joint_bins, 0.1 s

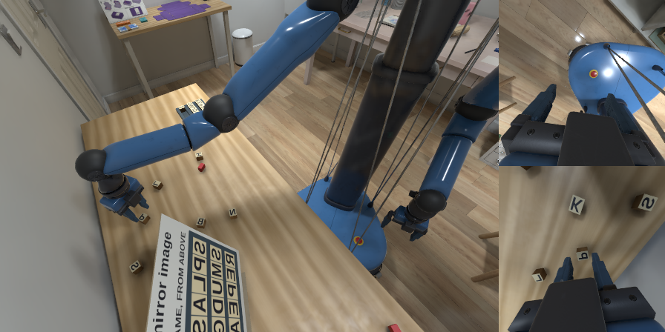R joints 35 50 44 0 -94 -130, 584 -575 845, 0 0 -100, 100 7 0, 38. L joints -5 -40 100 0 -60 1, 134 211 575, 0 0 -100, -8 -100 0, 94. Torso joints 627. Base. Camera 703 -89 1448, -54 -33 -77, -46 88 -6

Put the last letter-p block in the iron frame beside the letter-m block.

128 128 126 128 130 127 102 128 128 128 128 128 128 255 128 128 128 128
